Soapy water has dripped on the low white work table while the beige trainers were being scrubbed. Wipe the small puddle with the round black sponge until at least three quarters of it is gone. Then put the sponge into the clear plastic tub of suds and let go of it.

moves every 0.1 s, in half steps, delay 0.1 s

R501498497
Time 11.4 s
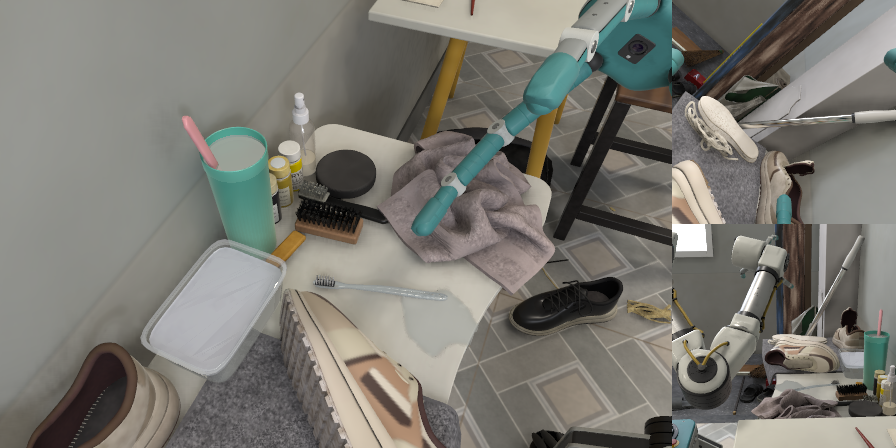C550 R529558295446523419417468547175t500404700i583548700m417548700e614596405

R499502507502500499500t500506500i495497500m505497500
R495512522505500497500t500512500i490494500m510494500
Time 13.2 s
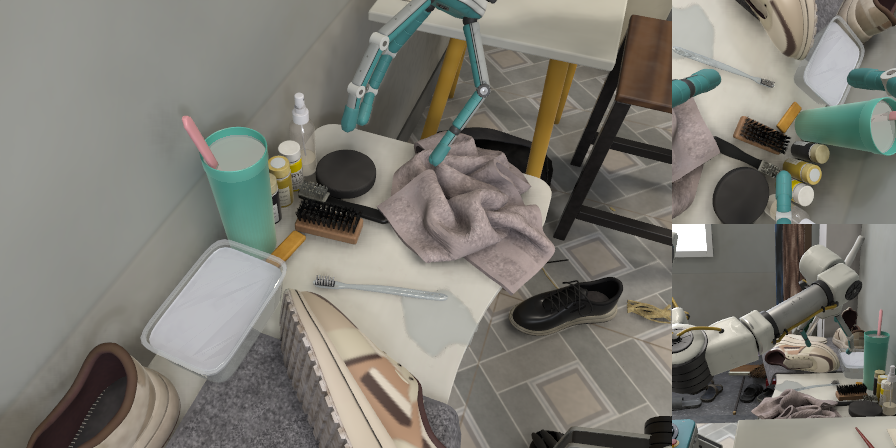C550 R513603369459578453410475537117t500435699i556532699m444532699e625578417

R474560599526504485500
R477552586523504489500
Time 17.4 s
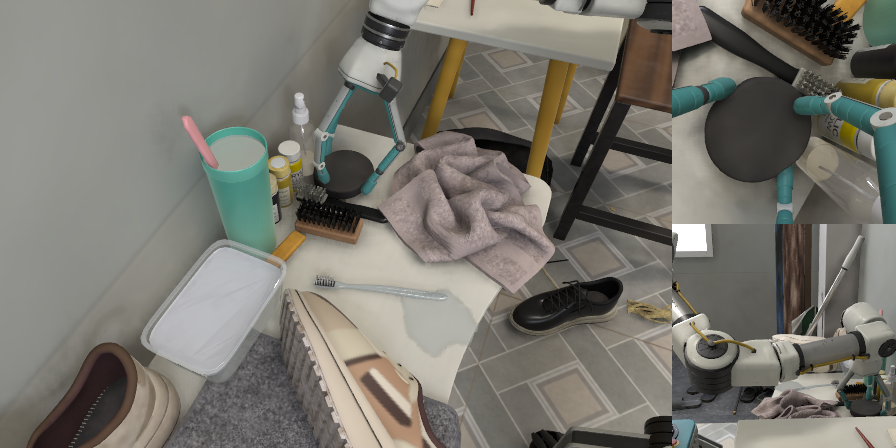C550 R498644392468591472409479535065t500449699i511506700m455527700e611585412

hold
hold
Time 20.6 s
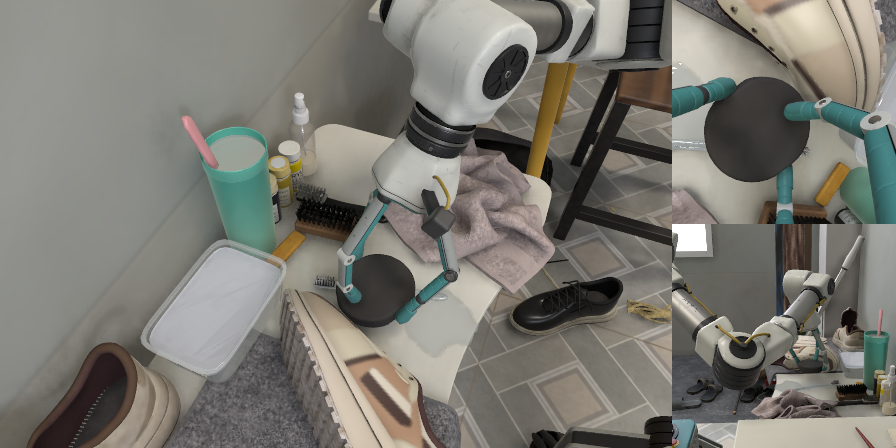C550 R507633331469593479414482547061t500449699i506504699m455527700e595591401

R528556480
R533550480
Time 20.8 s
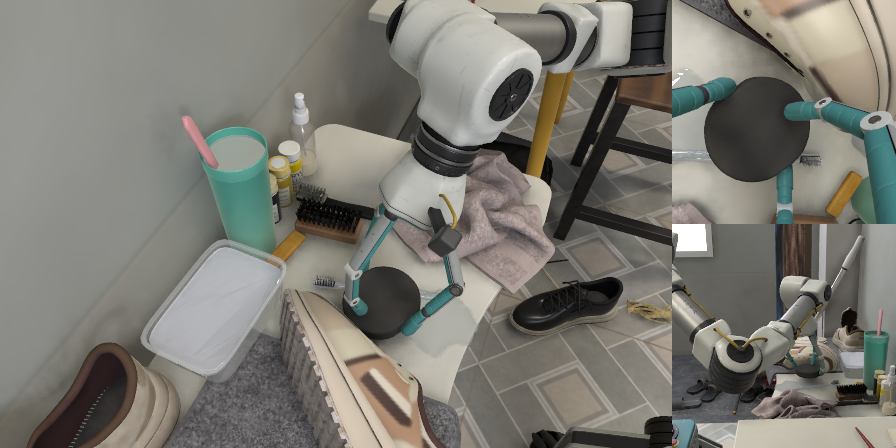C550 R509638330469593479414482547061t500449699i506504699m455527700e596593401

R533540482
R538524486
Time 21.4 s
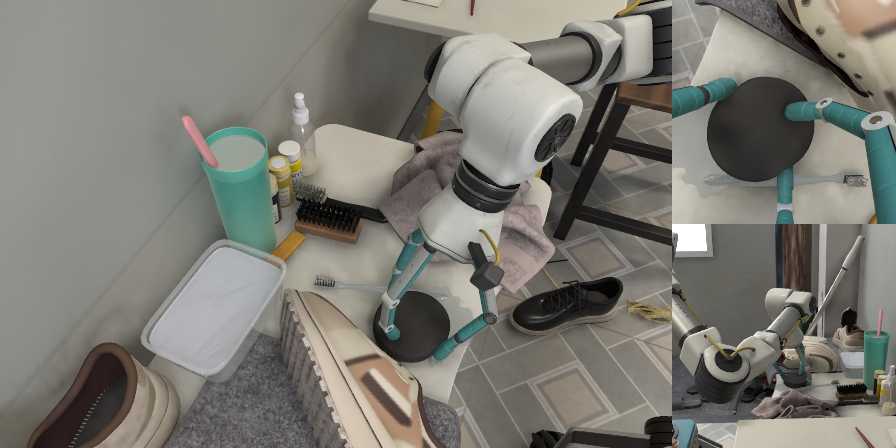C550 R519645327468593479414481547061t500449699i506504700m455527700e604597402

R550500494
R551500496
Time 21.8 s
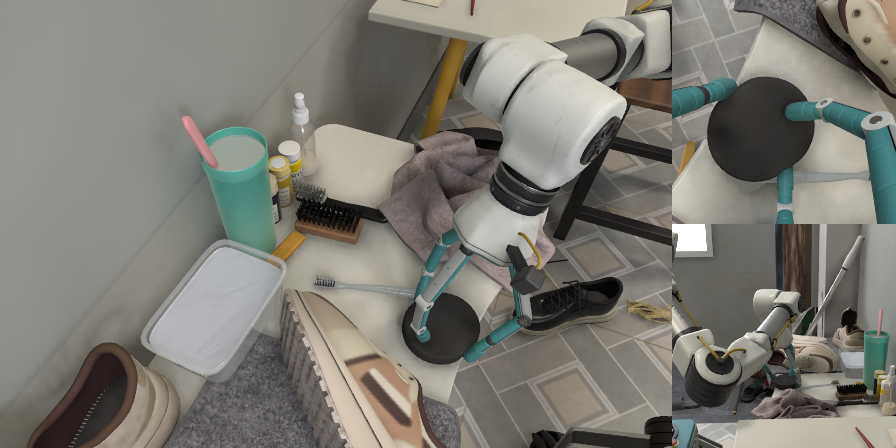C550 R528645326469593480414481547061t500449699i506504700m455527700e610596404

R548498508
R542500518
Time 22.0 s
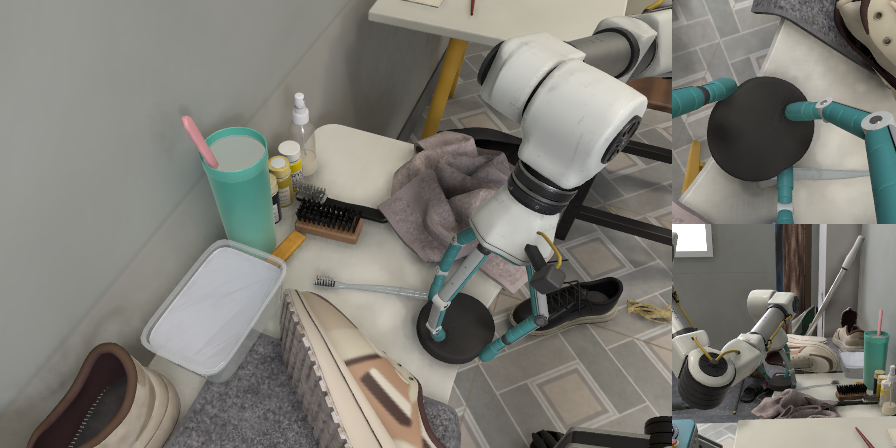C550 R533645326469593480414481547061t500449699i507504700m455527700e613596405

R531498523
R508498525
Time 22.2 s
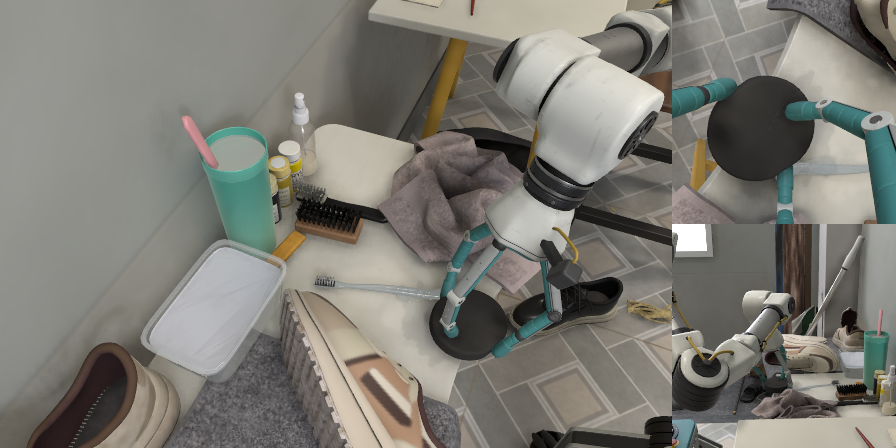C550 R536645328469593480414481547061t500449699i507504700m455527700e617595407

R488498521
R472500516
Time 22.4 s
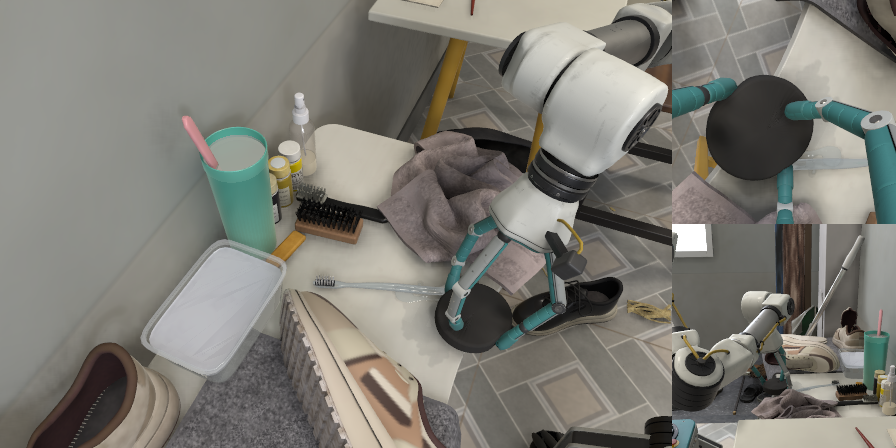C550 R537645330469593480414481547061t500449699i507503699m455527700e620593408

R465500510
R462498505
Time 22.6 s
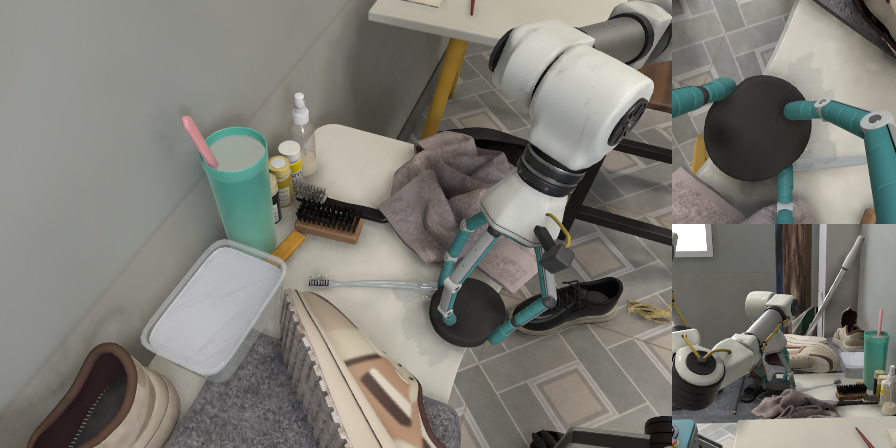C550 R535645332469593480414481547061t500449699i506503699m455527699e619593409

R461498501
R462498498
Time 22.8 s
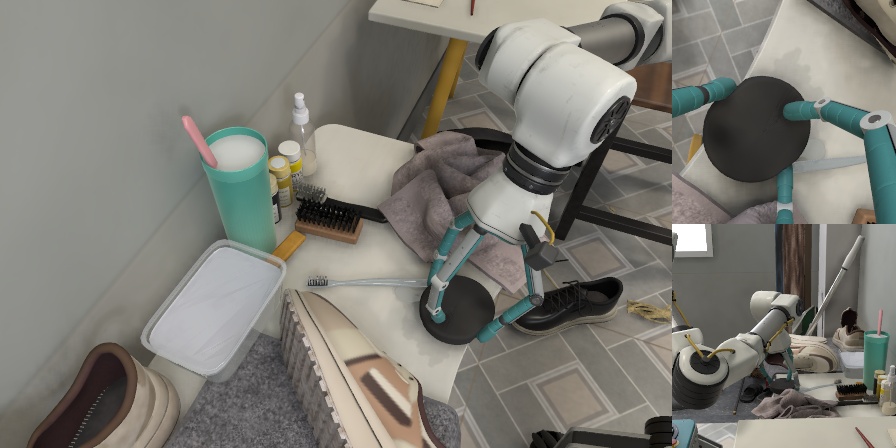C550 R531645333469593480414482547060t500449699i506503699m455527699e617593408

R461500497
R461500497
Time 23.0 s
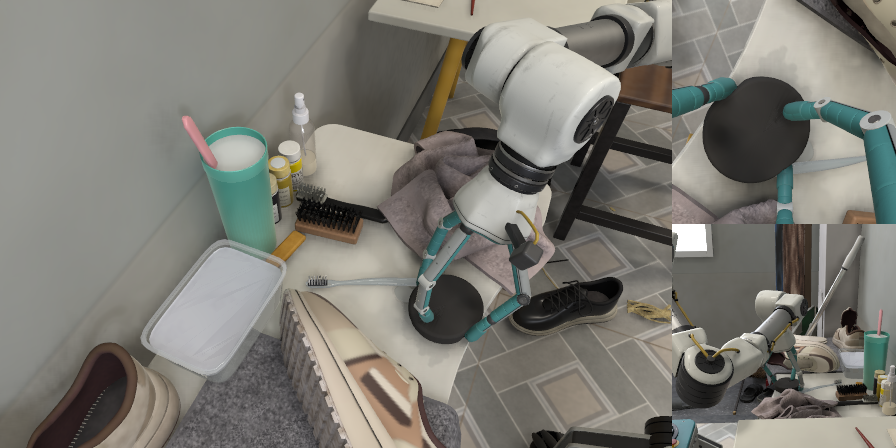C550 R528645333469593480414482547060t500449699i506503699m455527699e615594407

R462500498
R463500498
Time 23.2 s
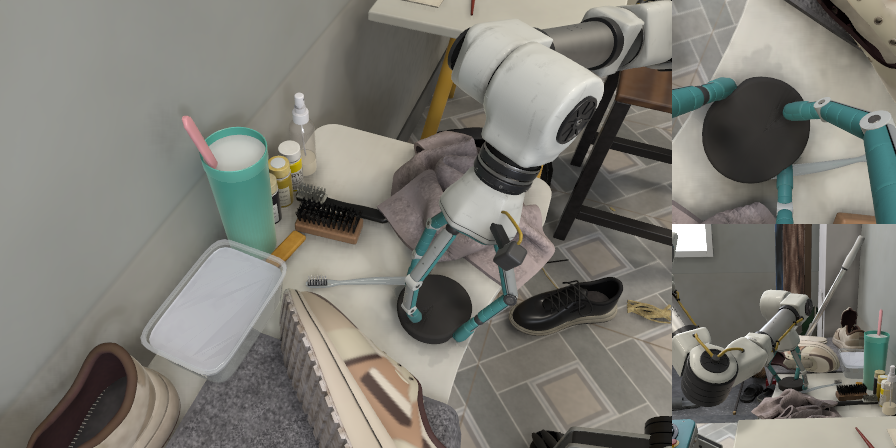C550 R524645333469593480414482547060t500449699i506503699m455527699e612594406

R462498498
R461496497
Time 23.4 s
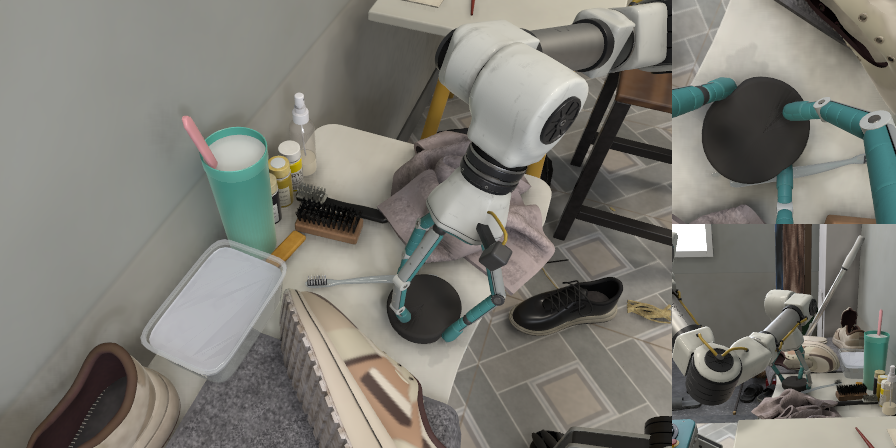C550 R521645333469593480414482547060t500449699i506503699m455527699e609594405

R462494498
R463482498
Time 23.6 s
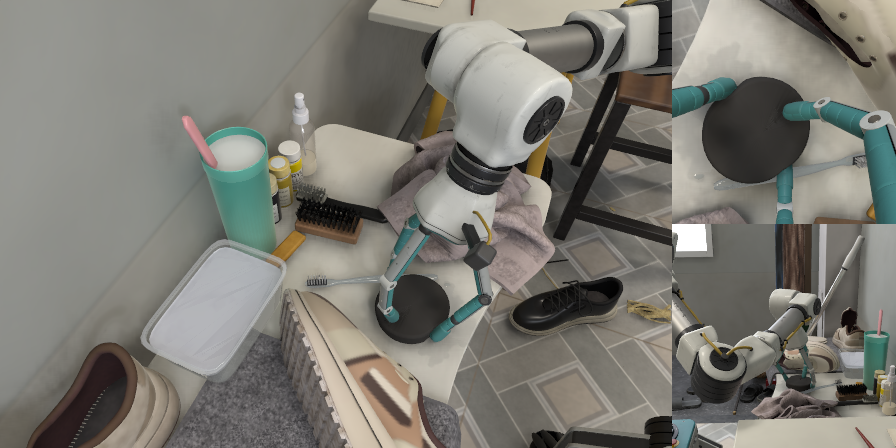C550 R517645333469593480414482547060t500449699i506503699m455527699e607595404

R465466497500502500500
R471446500499508503500
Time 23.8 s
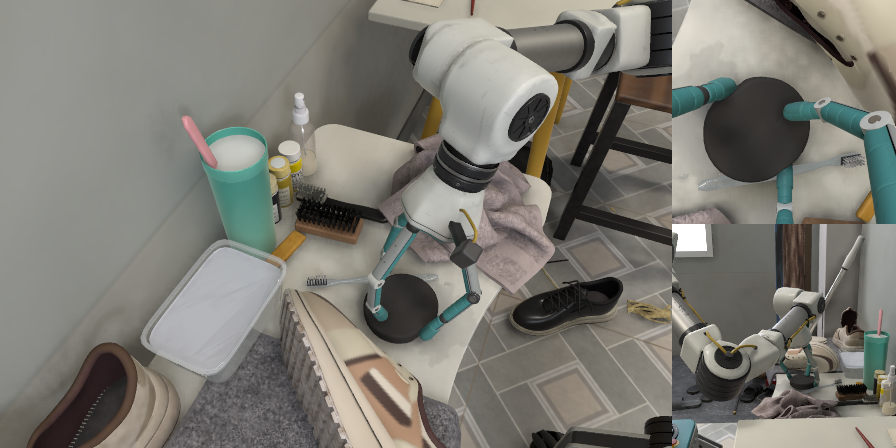C550 R514643333469593480414482547060t500449699i506503699m455527699e604594403

R477426502499514503500
R477406507499520503500e467476500
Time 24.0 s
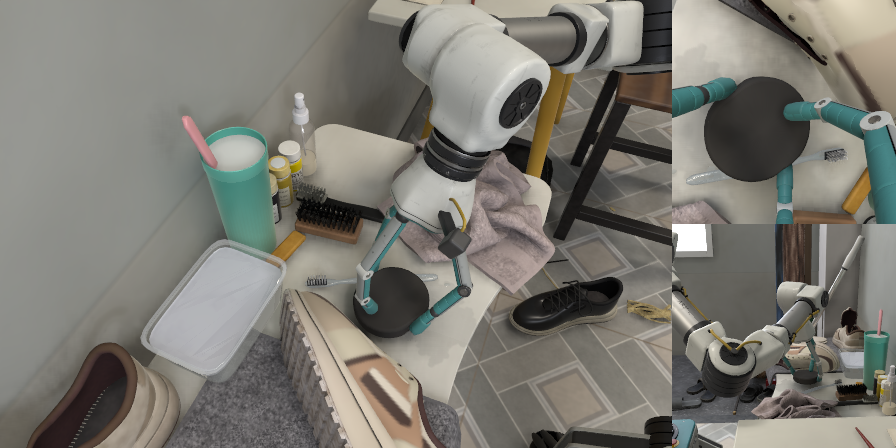C550 R511638333468593480415481549060t500449699i506503699m455527699e601593403

R470394508499528503500e455472495
R455402504499532503500e444474485
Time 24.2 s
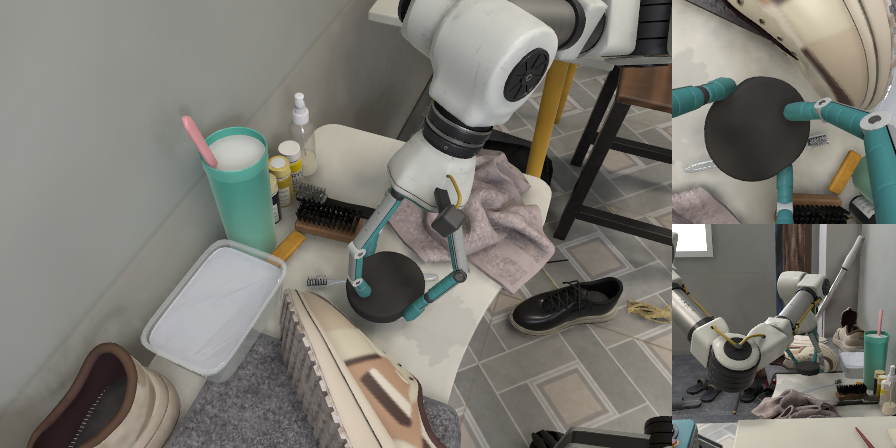C550 R509630334466592482418481555060t500449699i506503699m455527699e598591403

R442420499499534503500
R440444495499530503500
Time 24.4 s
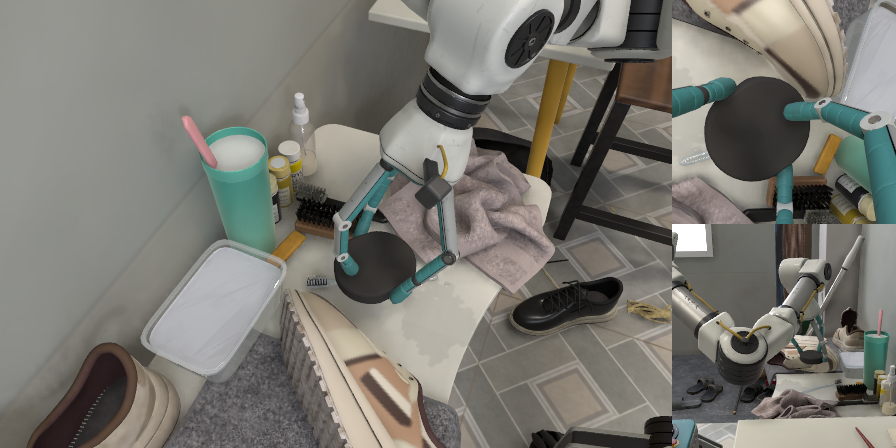C550 R504621335464592485425480563060t500449699i506503699m455527699e593588402

R451458495502524504500
R471474496501514502500
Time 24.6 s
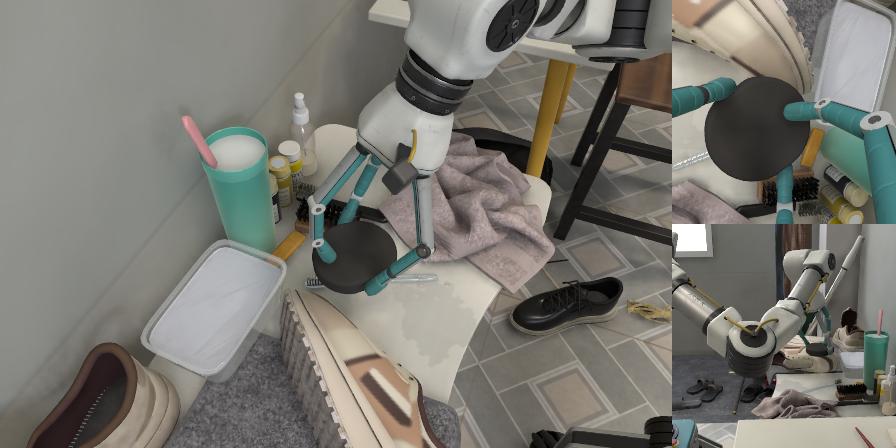C550 R499617335462592488431480570060t500449699i506503699m455527699e587586399

hold
hold
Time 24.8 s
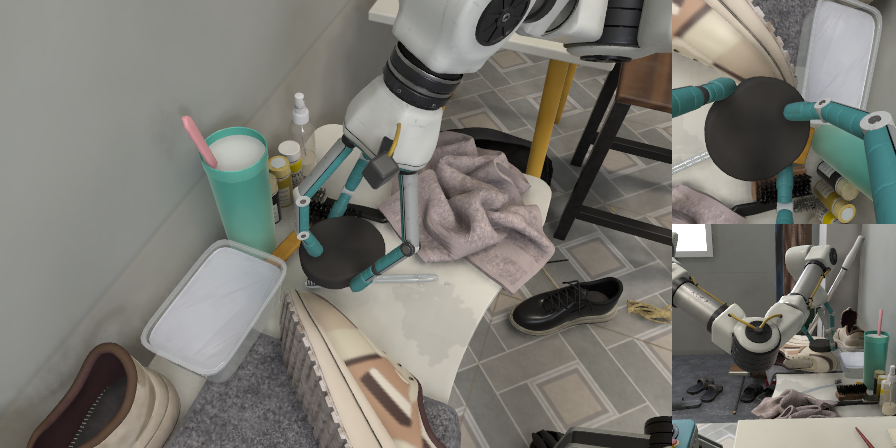C550 R496615335461592490434480572060t500449699i506503699m455527699e583585398

hold
R488498497501506502500
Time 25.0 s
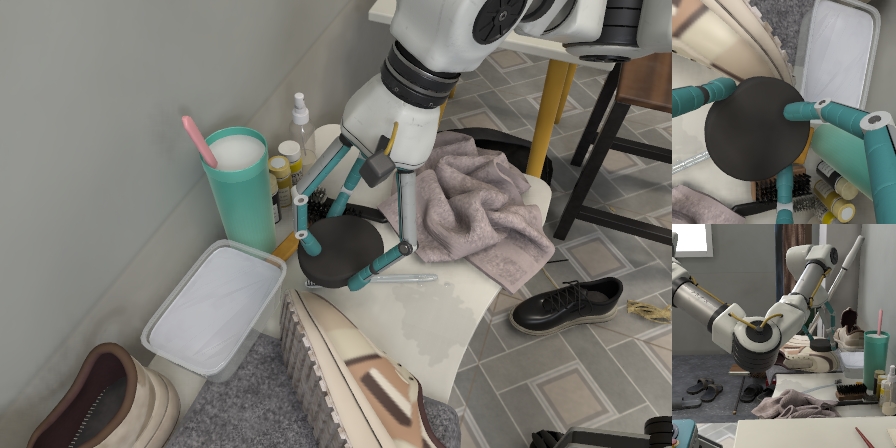C550 R496615335461592490434480572060t500449699i506503699m455527699e583585398

R471498496501514502500
R452498492499522503500
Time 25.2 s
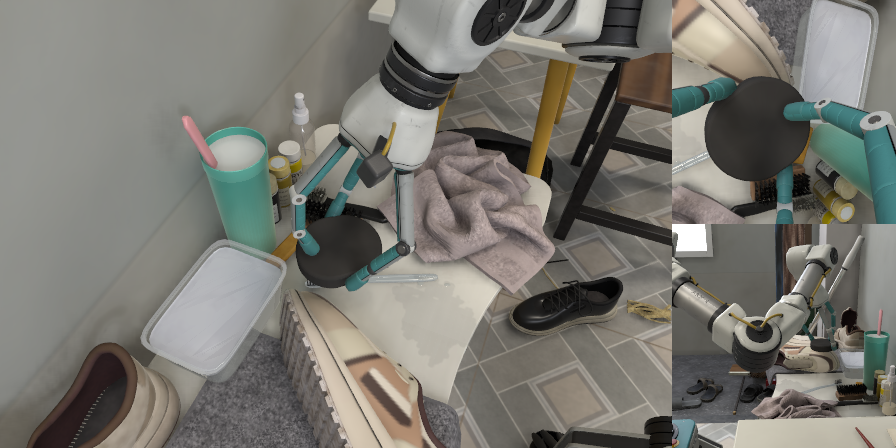C550 R495615335461591491436480574060t500449699i506503699m455527699e583585397

R436498491500528504500
R420496490500536504500
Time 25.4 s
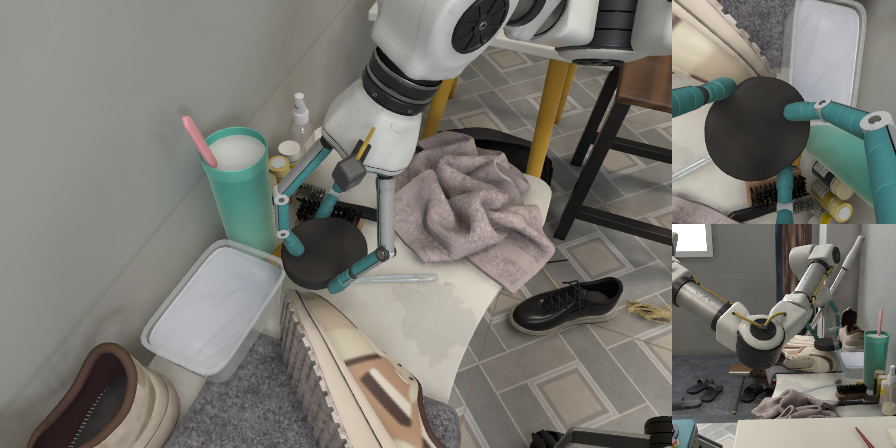C550 R490615335460591493441480578060t500449699i506503699m455527699e580585395

R408498489500542504500e439496443
R401506488500544504500e437496433
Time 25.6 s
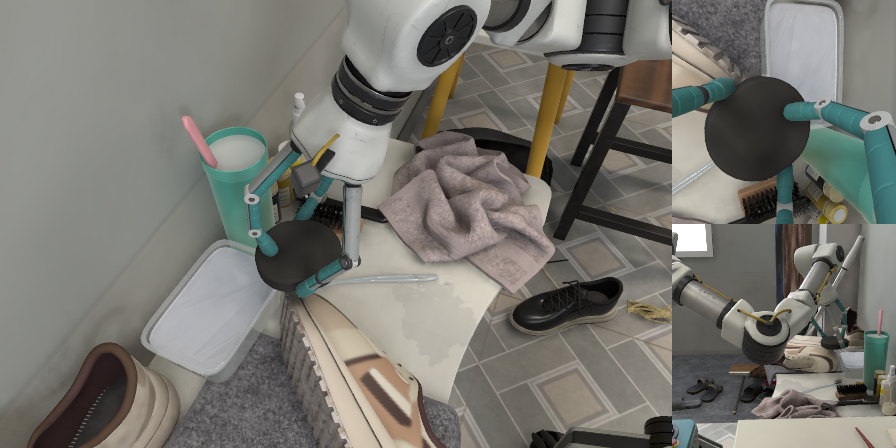C550 R482615334458591498451479584060t500449699i506503699m455527699e575584392

R398518487501540506500e440486440
R411534489500532504500e452476454
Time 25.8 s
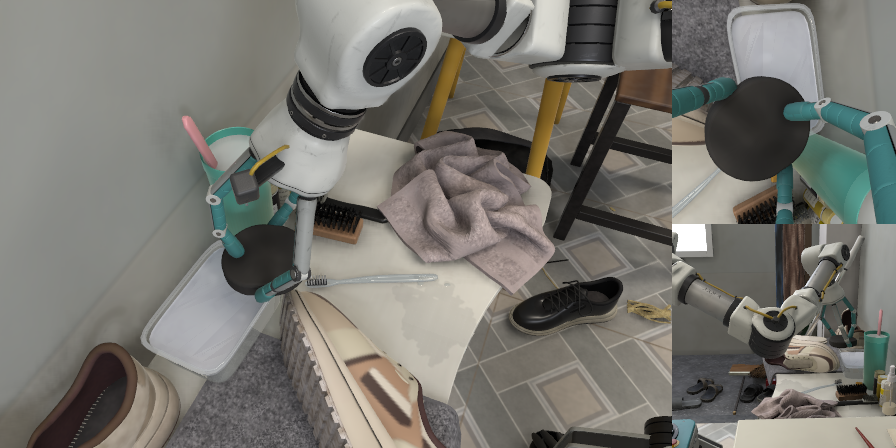C550 R473616334458590504463479590060t500449699i506503699m455527699e569583386

R428546492502524504500
R452552496501514502500
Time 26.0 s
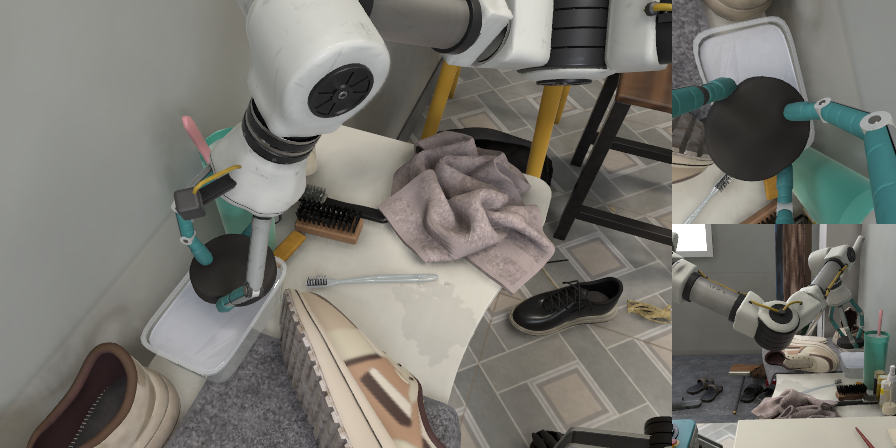C550 R465619333457590508472479594060t500449699i506503699m455527699e564581381

R471550496501508502500
R487548500
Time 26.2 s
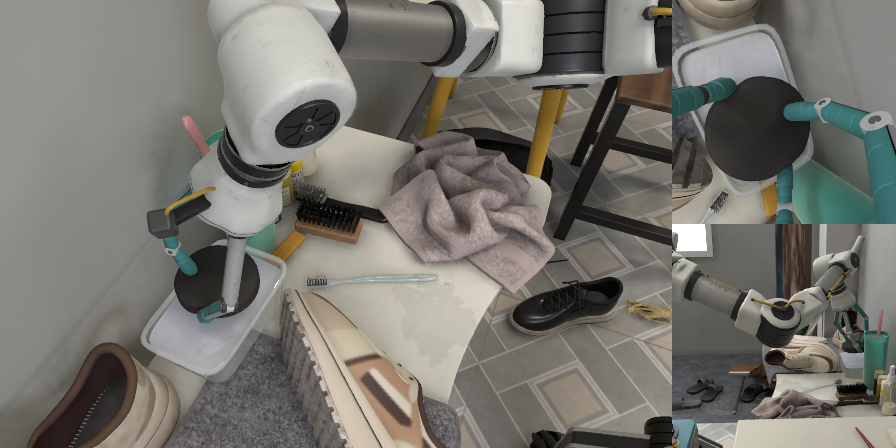C550 R461624333458590510476478595060t500449699i506503699m455527699e562580378

R495546498
R499542498
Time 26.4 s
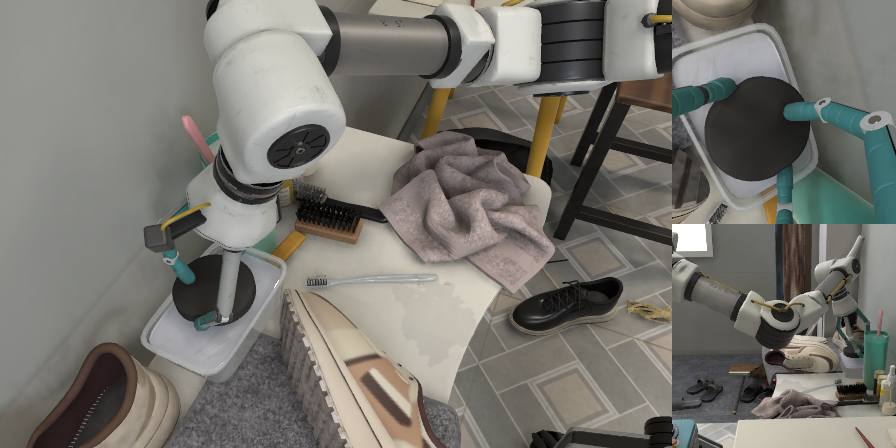C550 R459628334458590511477478595060t500449699i506503699m455527699e562582377

R502536499
R502522499
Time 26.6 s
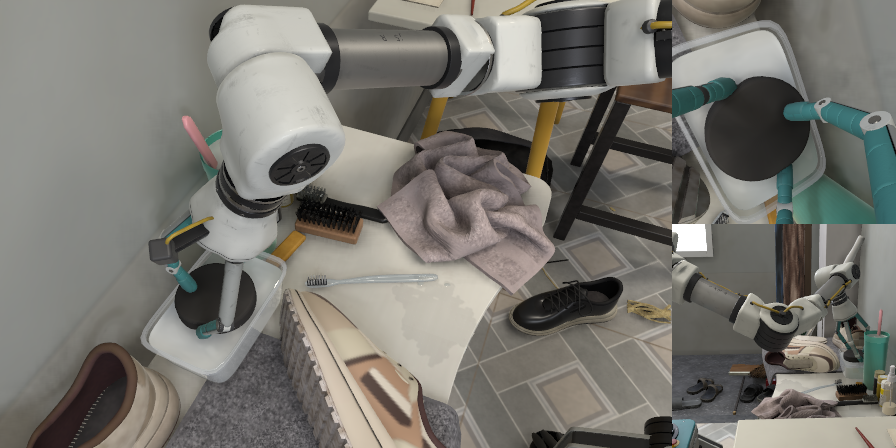C550 R459632333457590511477478595060t500449699i506503699m455527699e562583376

hold
hold
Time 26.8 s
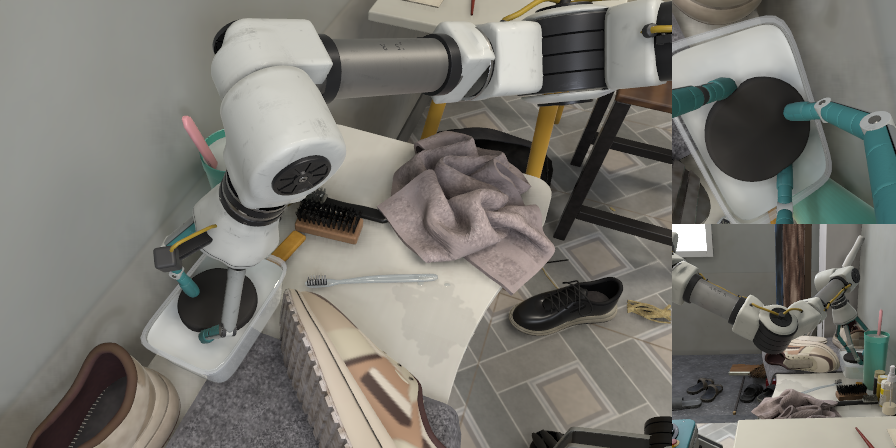C550 R459634334457590511477478595060t500449699i506503699m455527699e563585376

hold
Rt500486500m489506500
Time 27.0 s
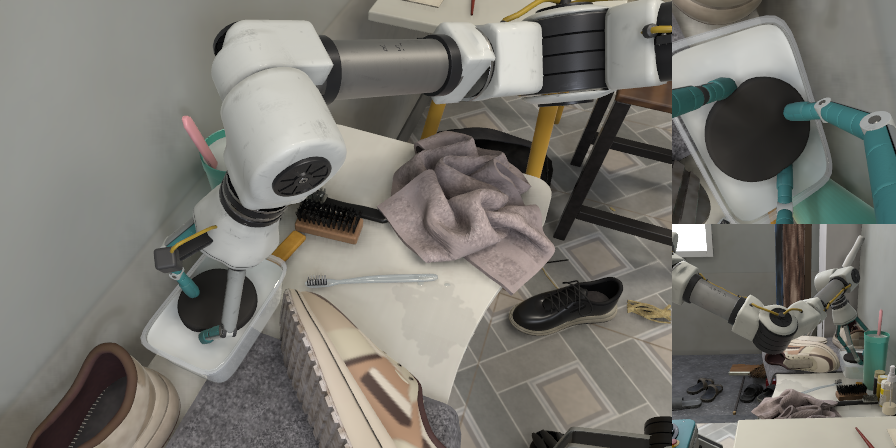C550 R459634334457590511477478595060t500449699i506503699m455527699e563585376

hold
hold
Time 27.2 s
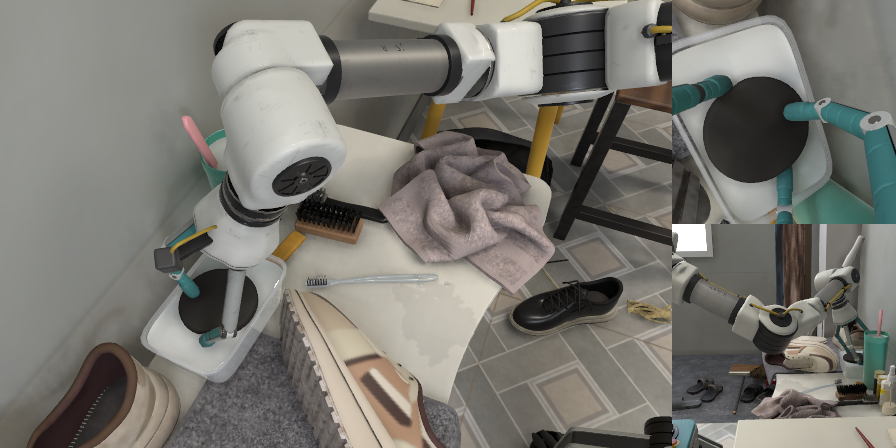C550 R459635334457590511477478595071t500440700i506503699m449530700e563585376

Rm497501500
hold
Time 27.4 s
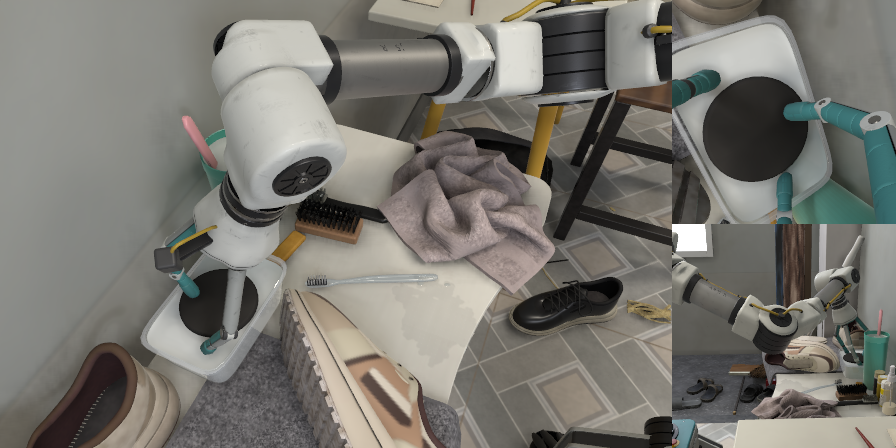C550 R459634334457590511477478595077t500435699i506503699m445533700e563585376

hold
hold
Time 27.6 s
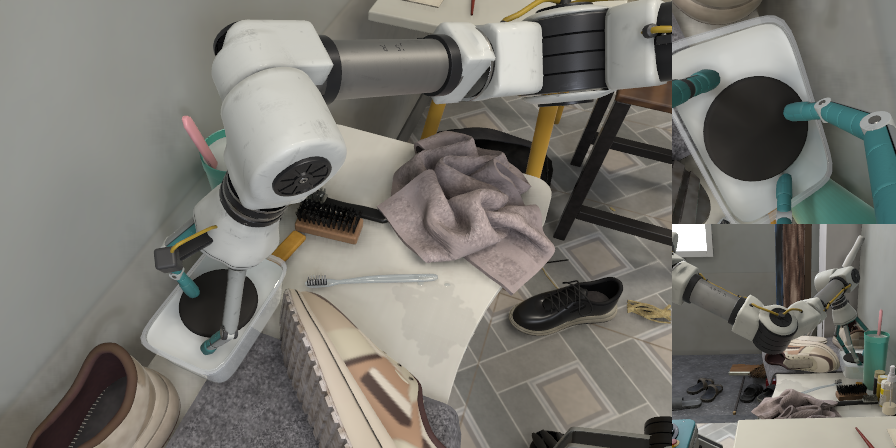C550 R459634334457590511477478595078t500435699i506503699m444532700e563585376

hold
hold
